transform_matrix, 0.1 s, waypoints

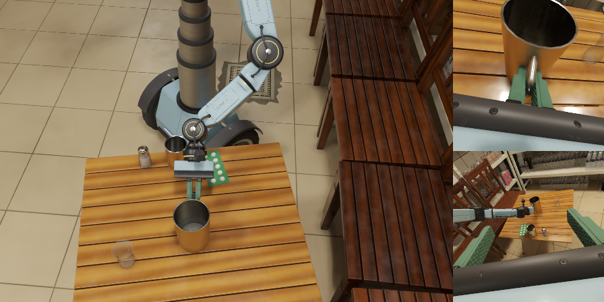R 397 -64 1204, 18 93 -32, 97 -22 -10, 110. L 474 594 696, 54 63 -55, 75 -66 -1, 10. Camera 841 1124 1734, -42 -46 -78, -76 65 2
right matrix: 0.163 0.970 0.180 0.397 0.296 -0.222 0.929 -0.064 0.941 -0.098 -0.323 1.204; gripper: 0.110
left matrix: 0.374 0.751 0.544 0.474 0.409 -0.660 0.630 0.594 0.833 -0.013 -0.553 0.696; gripper: 0.010

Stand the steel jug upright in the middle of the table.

left matrix: 0.378 0.751 0.542 0.473 0.414 -0.660 0.627 0.594 0.828 -0.013 -0.560 0.692; gripper: 0.000
